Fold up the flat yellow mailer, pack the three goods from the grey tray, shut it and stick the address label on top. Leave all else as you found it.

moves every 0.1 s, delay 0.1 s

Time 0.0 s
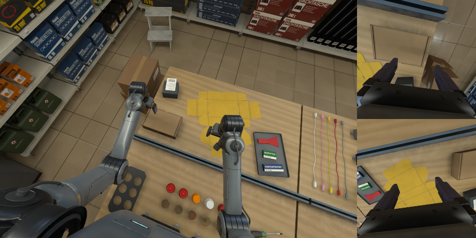C568 R551681295500600500406500534094e547648207 L453694343500600500406500534094e435646254

hold
B503497505
B512488517
B523477533
B532468546
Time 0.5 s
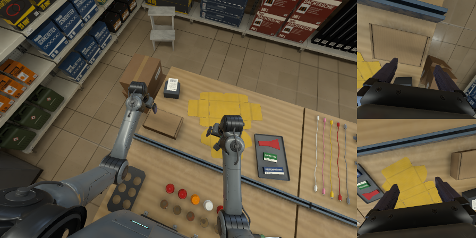C568 R551681295500600500406500534094e546648206 L452694343500600500406500534094e434646254

B537463553
B538463553
B534467548
B526475537
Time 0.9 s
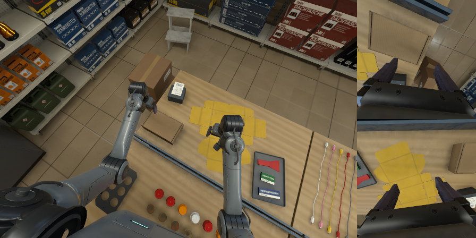C568 R551681295500600500406500534094e545648205 L453694343500600500406500534094e434646254

B514487521
hold
hold
hold
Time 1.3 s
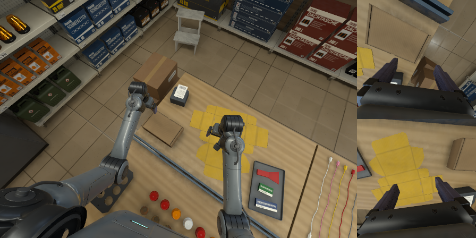C568 R551681295500600500406500534094e548648208 L453694343500600500406500534094e435646254

hold
hold
hold
L501500500
L505499502501502500500
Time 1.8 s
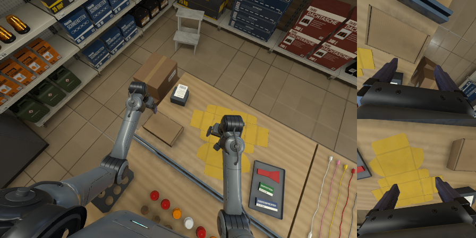C568 R551681295500600500406500534094e547648207 L453694343500600500406500534094e435646254

L512498505502506500500
L522496508503511500500
L532493512504516500500
L543490515506521499500
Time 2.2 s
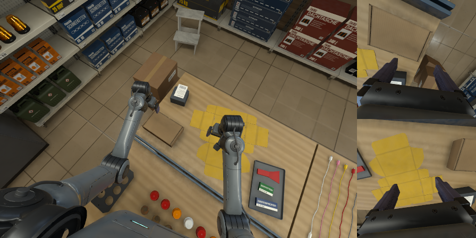C568 R551681295500600500406500534094e548648207 L456694344500600502408499540094e437646256

L553488516508526499500
L563484515509531500500
L573479514511535500500
L581474511513538500500
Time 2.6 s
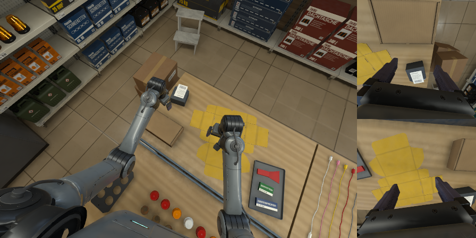C568 R551681295500600500406500534094e548648207 L480688351503599513432493573094e443643262

L585469507515541501500
L586463504517541502500
L587458500519542502500
L586457492520543504500e519479524
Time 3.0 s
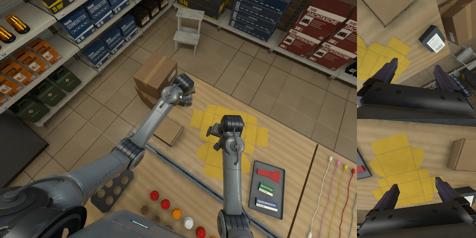C568 R551681295500600500406500534094e548648207 L517674355514595529485473595094e453637270

L584458483521544506500e519476525
L579461475521545507500e519474523
L564471474521543509500e512475522
L532491488520535509500e493482524
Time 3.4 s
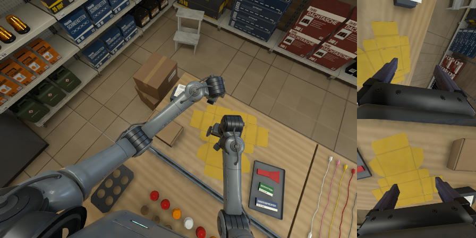C568 R551681295500600500406500534094e548648207 L553656348531585543547447571094e462627280

L497516504516527506500e469492524
L474532512511523502500e453500520
L474528508508523499500e451499517
L502499495507526494500e468485521
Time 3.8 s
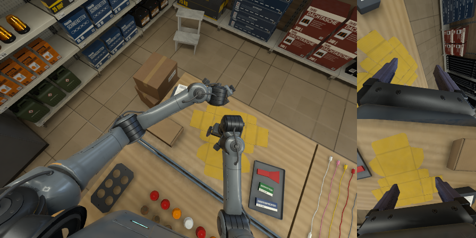C568 R551681295500600500406500534094e547648207 L559658347541578548574441532094e452622290

L535465480506528489500e490469527
L547451469505528489500e504460528
L539456462502528492500e506456526
L526464460500527495500e505454524
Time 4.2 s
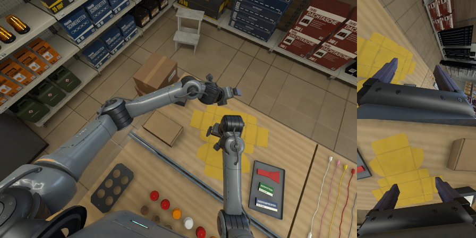C568 R551681295500600500406500534094e547648207 L567650340568566532571431491094e445611301

L514472461499525499500e503454521
L503479463497524502500e503454517
L493485467496522505500e501453514
L484490472495519507500e500456511
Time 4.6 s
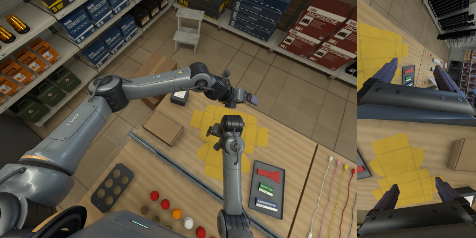C568 R551681295500600500406500534094e547648207 L574638323577564502561428465094e447591310

L479496476495515511500e505458508
L479502480495510516500e513458503
L479507484497504521500e522460499
L478508491499499523500e525463495
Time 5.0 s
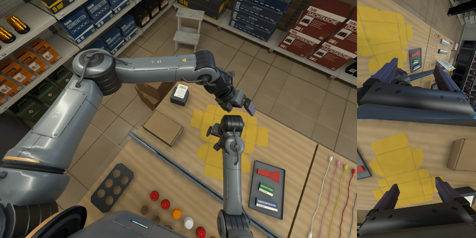C568 R551681295500600500406500534094e548648207 L566636312563575481563436456094e449572313

L477507498501497522500e524464493
L476503504503495520500e522467491
L476501507504493518500e517470491
L477498509504493516500e517474490
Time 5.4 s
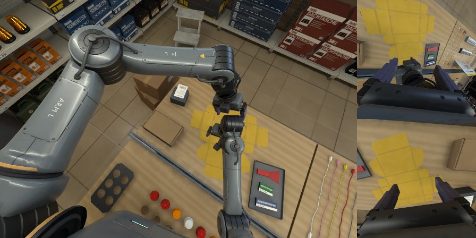C568 R551681295500600500406500534094e547648207 L556639311537592484582460459094e458557310

L479496510504493514500e515477490
L482495510504493512500e512481491
L485495509504494510500e510485492
L489496507503496507500e507489494
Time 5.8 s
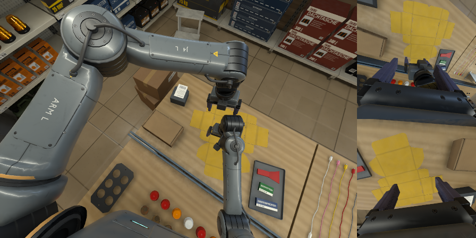C568 R551681295500600500406500534094e548648208 L546637315518598493592481467094e464546307

L492497505502497505500
L495498503
hold
hold
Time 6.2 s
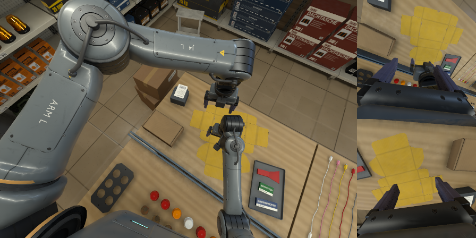C568 R551681295500600500406500534094e547648207 L543636317510599497595489471094e466543305

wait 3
R499500500
R497501500499501500500
R494502499499503500500
R490502499499504500500
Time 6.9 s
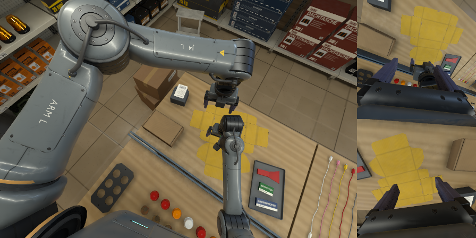C568 R551681295500600499406500535094e547648208 L543636317510599497595489471094e466543305

R487504498498504499500
R484504499497505499500e496499502
R482505499497507499500e494499503
R477505500498506498500e496499504
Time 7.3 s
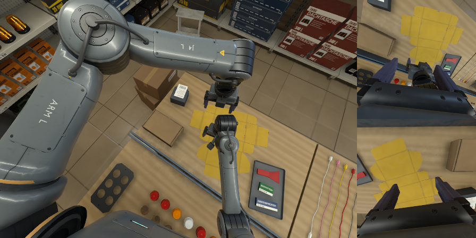C568 R545683295501600496409502541094e547648208 L543636317510599497595489471094e466543305

R476502508502497495500e501498507
R481495523507481492500e510496513
R489489534511467490500e518495517
R493485538512458488500e522493518
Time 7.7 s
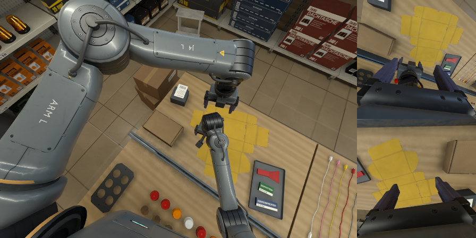C568 R536683299509600500406508534094e548647212 L543636317510599497595489471094e466543305

R492485538511453486500e524492519
R490486538510451483500
R490487534508449481500
R489489530506447478500
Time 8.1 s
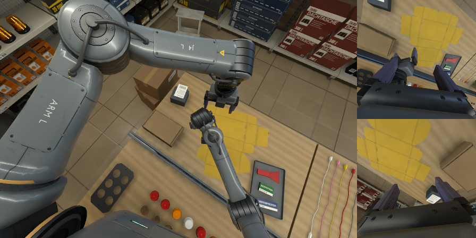C568 R532677316521594527409529470094e558643221 L543636317510599497595489471094e466543305

R489494526505446476500e531483518
R491498523503445473500e533480518
R498499520503445472500
R508498515504451476500e548466517
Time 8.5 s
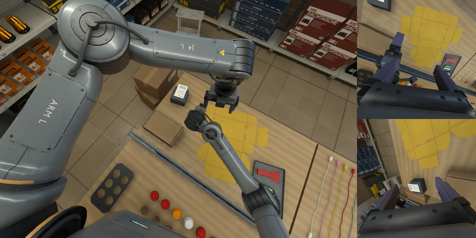C568 R527674328521583552474556421094e572635230 L543636317510599497595489471094e466543305

R520500506502458481500e553460512
R531505494497463485500e554456507
R541510482492467487500e551453502
R548512477488471487500e544452500
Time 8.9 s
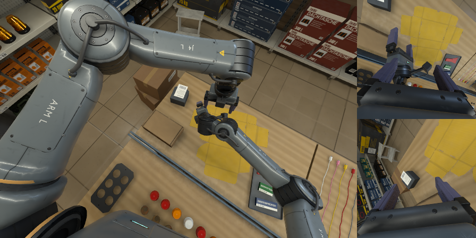C568 R535675330507577563545554429094e593618236 L543636317510599497595489471094e466543305

R549509482487475488500e532453503
R549504489487478489500e524455506
R553499490488481490500e520455505
R558495487487484491500e518456501
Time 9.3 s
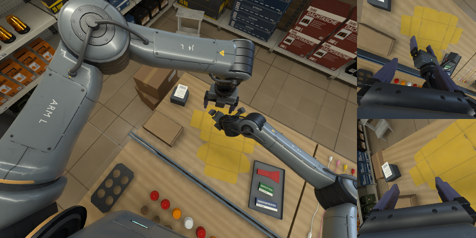C568 R556678323500587550579531447094e609598237 L543636317510599497595489471094e466543305

R561491484486487492500e516457498
R561487481486490493500e514458496
R561484478487492495500e513460493
R560480476487494497500e512462489
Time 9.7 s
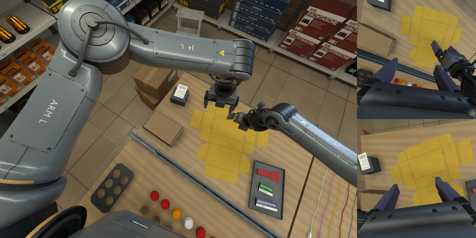C568 R582675316502595532591511461094e616579236 L543636317510599497595489471094e466543305

R556477473488496499500e510465488 Le499499500
R551475473489498500500e508467487 Le499499500
R546475472490499501500e507471486
R541474472491500502500e506475486
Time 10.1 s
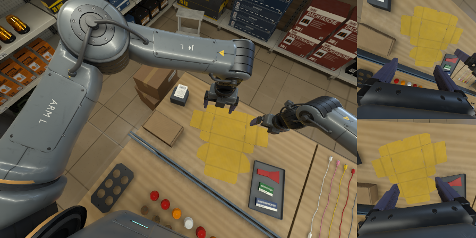C568 R605666306503599517594503466094e621563230 L543636317510599497595489471094e466543305

R537474472492501503500e505477486
R531475474493502504500e504478486
R526477476494502505500e503482487
R519477482496501505500e502483488
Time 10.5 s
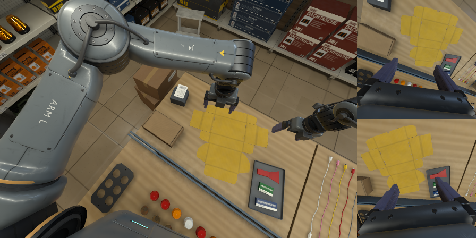C568 R624654292498600503593503464094e624553223 L543636317510599497595489471094e466543305

R513477491499499504500e500484492
R507477500500498503500e498486497
R502478506501496502500e497487499
R499480509502496501500e496488502
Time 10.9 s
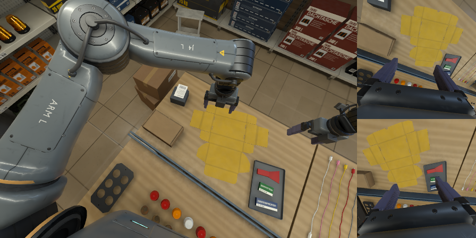C568 R630643288492600500593508465094e624546219 L543636317510599497595489471094e466543305

R499484508502496501500e497491501
R499489506502497501500e498494501
R500494503
hold
